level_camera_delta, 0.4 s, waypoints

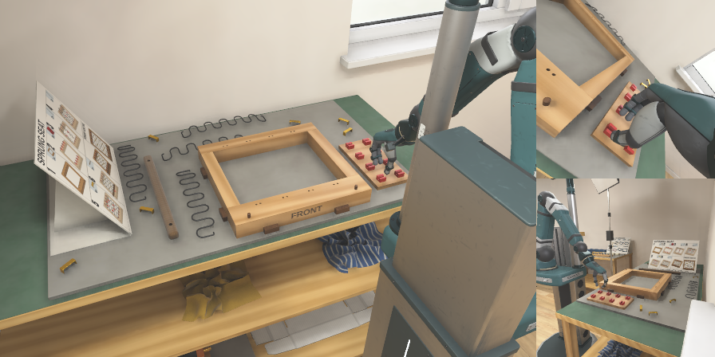R 308 755 1046, 2 100 1, -38 0 92, 32, tips 15 23 124, 21 70 126, 4 70 126. Base. Camera 830, -1 61 79, 100 1 0

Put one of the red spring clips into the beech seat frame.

R497535502499503502501t500500500i500500500 B500500500
